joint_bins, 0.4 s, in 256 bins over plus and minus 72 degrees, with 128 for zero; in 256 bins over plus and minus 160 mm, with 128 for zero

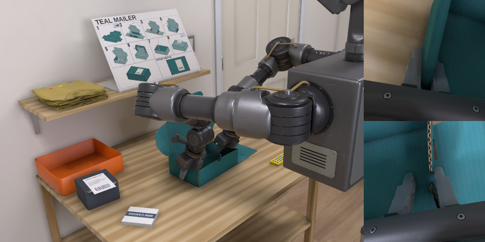R joints 94 1 -124 93 -53 -25 -5, 581 -32 35, 47 5 -88, 11 -99 0, 29. L joints 89 20 -117 103 -62 -33 -3, 567 169 24, 44 4 -89, 11 -99 0, 9. Torso joints 728. Camera -369 898 714, 73 -57 -37, -63 -77 -6

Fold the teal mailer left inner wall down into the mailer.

140 133 133 148 117 130 142 52 128 128 128 128 128 128 128 0 129
